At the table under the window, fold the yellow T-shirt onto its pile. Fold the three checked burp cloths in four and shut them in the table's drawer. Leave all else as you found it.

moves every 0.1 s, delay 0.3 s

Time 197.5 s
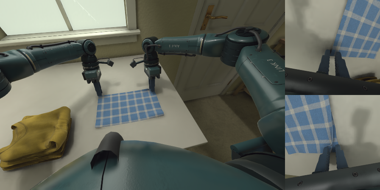C549 R510605350505597475479525594016e568536322 L445604342507595469521469407014e411538292 E486549

R497497515510500502500 L497492508512500503500
R499494509505500501500 L498490504508500502500
R500488505 L499488501505500501500
R501481503 L499484501505500501500
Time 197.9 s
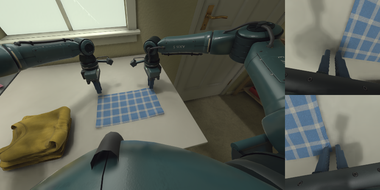C549 R509605357500600498478502598016e572533321 L444602345503599488522487403014e406533289 E486549

R500477502 L499483501504500501500
R500478502 L499484500503500501500
R500482501 L499488500502500500500
R500486500 L499491500502500500500
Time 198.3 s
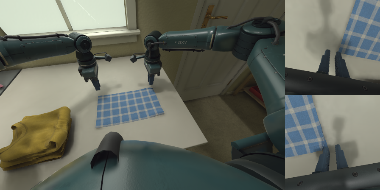C549 R509599359500600500478500598016e573531321 L443597346501600496522496402014e402528287 E486549

R500492500 L499495500
hold
hold
R500500499500503500516 L506500496501497500518
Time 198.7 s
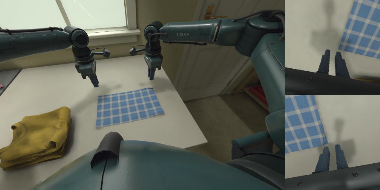C549 R509592359500600500478500598016e573527320 L443592346500600500522500402014e401526285 E486549

R500500499501508500500 L512499491502492500500e498492496
R500499498501512501500 L517498486504488500500
R501499498501515501500 L521497483505485499500
R501499497501516501500 L523497482505484499500
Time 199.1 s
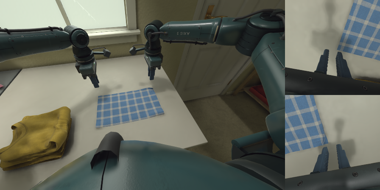C549 R509591359500600500481500598025e573527320 L444592345500600501525501403023e400525285 E486549

R501500497502516501500 L524498483505484499500
R500500497502517501500 L524499483505484499500
R500499498502517501500 L524499484505483499500
R500499497501516501500 L524499485505483499500e511488503
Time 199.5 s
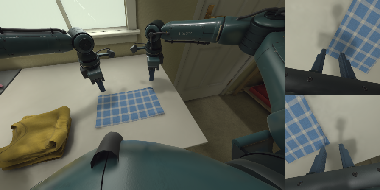C549 R509591358498600502503498600032e575526319 L453590338500600508545507411032e399521283 E486549

R500500497501516501500e501495499 L525499486505484499500
R500500497501516501500 L525499486505484499500
R500500497502516501500 L524499487505483499500
R501500497502516501500 L524500488505483499500
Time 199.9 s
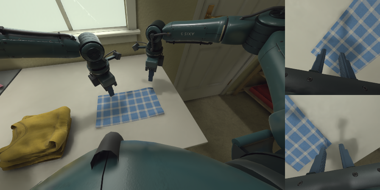C549 R509591357498600505527496596032e576525319 L463590331499599516565513425032e402517284 E486549

R501500497502517501500 L525500489505484499500
R500500497501517502500 L525500489505484498500
R499500497501516503500 L526500489506484496500
R499501497502516503500 L527501489506485495500e522493505
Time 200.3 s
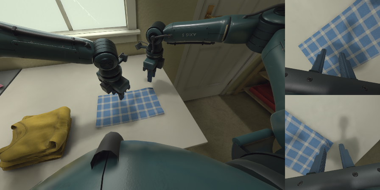C549 R509591356498600508549494587032e577524318 L473590326495597523581517444032e409513286 E486549

R499501496502517503500 L528501489506485495500
R499502496502517503500 L528502489506485495500
R499502497502517503500 L528503490507485495500
R499503497502516503500e501496499 L528504492507485496500
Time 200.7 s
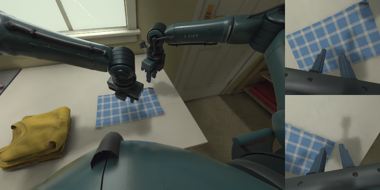C549 R509591354496599512571495570032e579524317 L486590320495595531593516468032e421509290 E486549

R499504496502516503500 L528505493506485496500
R499505497502517503500 L527506495506484495500
R500506497502517503500 L526507497506485495500
R499506498502516503500 L525507500507485495500
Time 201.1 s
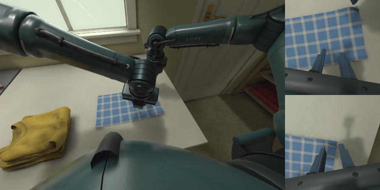C549 R509592353495599515585496553032e580523317 L497592317493592538598512487032e430509291 E486549

R499508498502515502500 L523509502506486496500
R499516498501511501500 L521516504504489496500
R500524498500506501500 L518523505502493497500
R500524499 L514523505501496497500e511528506
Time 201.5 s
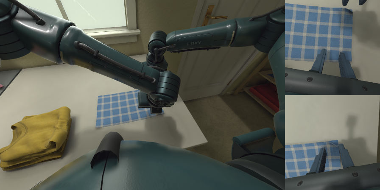C549 R508595352495598520595499531032e581523317 L507595316490589544599505511032e444512293 E486549

R500518500500501501500 L509517504500497498500e503528506
R499510500 L504510502e499519504
hold
hold
